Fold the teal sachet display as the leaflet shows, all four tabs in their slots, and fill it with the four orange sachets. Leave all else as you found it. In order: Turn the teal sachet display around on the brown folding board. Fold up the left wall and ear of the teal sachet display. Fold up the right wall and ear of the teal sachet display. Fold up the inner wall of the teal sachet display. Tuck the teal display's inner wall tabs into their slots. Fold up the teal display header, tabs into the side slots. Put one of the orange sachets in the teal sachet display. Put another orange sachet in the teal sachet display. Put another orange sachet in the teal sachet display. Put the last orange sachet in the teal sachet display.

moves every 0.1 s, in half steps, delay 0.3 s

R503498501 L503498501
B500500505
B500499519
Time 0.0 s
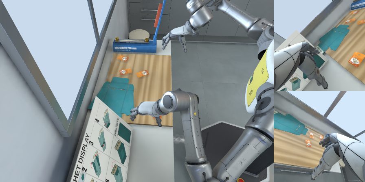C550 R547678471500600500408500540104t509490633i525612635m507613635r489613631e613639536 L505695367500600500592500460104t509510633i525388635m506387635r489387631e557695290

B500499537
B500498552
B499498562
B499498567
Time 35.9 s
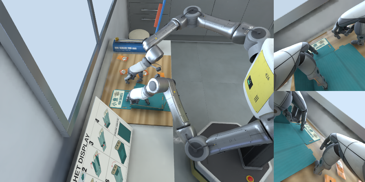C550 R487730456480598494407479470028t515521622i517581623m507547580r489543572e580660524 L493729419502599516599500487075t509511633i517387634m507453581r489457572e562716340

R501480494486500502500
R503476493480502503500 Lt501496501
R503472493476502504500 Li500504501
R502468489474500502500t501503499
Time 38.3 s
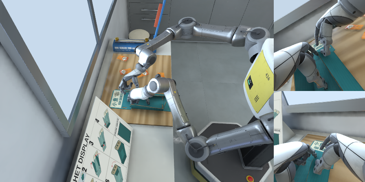C550 R482722426500579438400503504026t515523621i517581623m507547580r489543572e572672514 L493729419501599516599501487072t509511632i517394636m507453581r489457572e562716340

hold
Rt499496502 Li500506501
hold
hold
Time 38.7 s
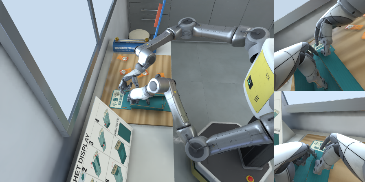C550 R482722427501578438400504504026t515522622i517581623m507547580r489543572e572672513 L493729419501599516599501487072t509511632i517394636m507453581r489457572e562716340

Rt499495502 Li500507501
hold
Li500508502
hold
hold
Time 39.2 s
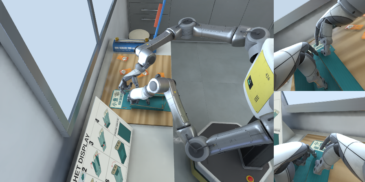C550 R482722427501578438400504504027t515521622i517581623m507547580r489543572e572672513 L493729419501599516599501487072t509511632i517394636m507453581r489457572e562716340

hold
Rt499495502
Li500506501
hold
Rt499494501
Li500505501
hold
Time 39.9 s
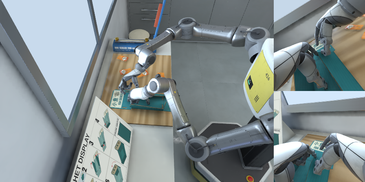C550 R482722427501578438400504504027t515521622i517581623m507547580r489543572e572672513 L493729419501599516599501487071t509511632i516395636m507453581r489457572e562717340

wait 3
Rt499496501
R505490507502498502500t499492503i500503502
R511458529506498501500t497486507i500507505 Li500504501
R524432547508498501500t496480509i500508508
R543428549510498500500t497484507i500507509e533440547
R566448541510496498500t498490503i500509506e541444552
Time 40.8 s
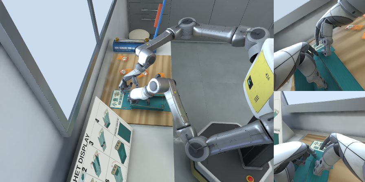C550 R482721427501579438400504503031t514518623i517582624m507547580r489543572e573672514 L493729419501599516599501487071t509511632i516395636m507453581r489457572e562717340

R586474530510496498500t500498502i500511503 Li500503500
R599494519508496499500t500500501i500512501
R604502514508496497500t499496501i500511500 Li500503500
R606504512508494497500t499493500i500509499
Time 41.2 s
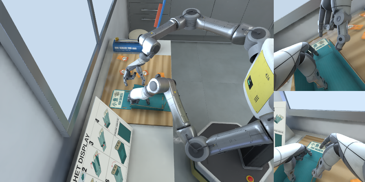C550 R490709437501582443400503502058t510497633i516594635m507547580r489543572e579661523 L493729419501599516599501487071t509511632i516395636m507453581r489457572e562717340

R606506512510494496500t499494499 Li500504501
R604506514510496496500 Li500505501
R604504512508496497500
R603506510508494499500 Li500506501
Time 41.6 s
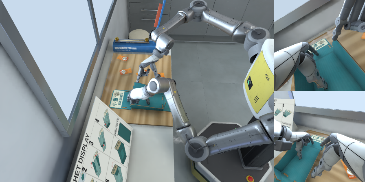C550 R511709441503585448400504500070t509492634i516610635m507547580r489543572e590654533 L493729419501599516599501487071t509511632i517394635m507453581r489457572e562717340

R604512504510494496500 Li500507502
R603520494510496496500 Li500508502
R599532483510496496500e514496508
R587546473508496497500
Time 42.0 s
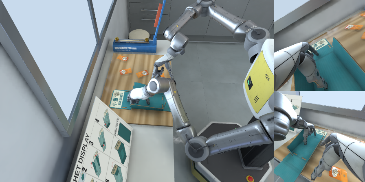C550 R532711444505588453400504498073t509490633i516610635m507547580r489543572e601650541 L493729419501599516599501487071t509511632i517394635m507453581r489457572e562717340

R568560462508496497500
R545560456508496499500
R519538456 Li500506501
R500512455
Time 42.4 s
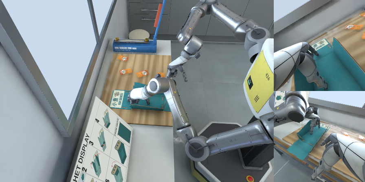C550 R551717443507591458400506496073t509489633i516610635m507547580r489543572e605650543 L493729419501599516599501487071t509511632i516395636m507453581r489457572e562717340

R489494449
R477488447
R461488452i501503499
R449492464
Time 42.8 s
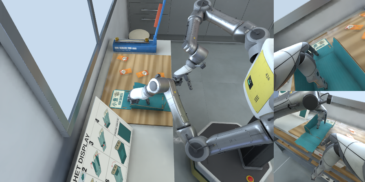C550 R557726434508592461400507495073t509489633i516610635m507547580r489543572e596658538 L493729419501599516599501487071t509511632i516395636m507453581r489457572e562717340

R442496482
R441502500i501505498
R446506516i501506498
R459506521e505492507
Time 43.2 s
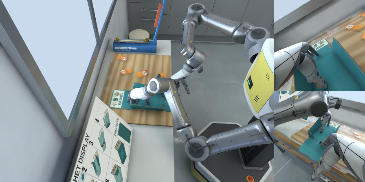C550 R550724425509592462400507495073t509490633i516609635m507547580r489543572e586660530 L493729419501599516599501487071t509511632i516395636m507453581r489457572e562716340

R478504516i500507498
R502502500i499503499
R533500478i499500500
R558498474i499498501
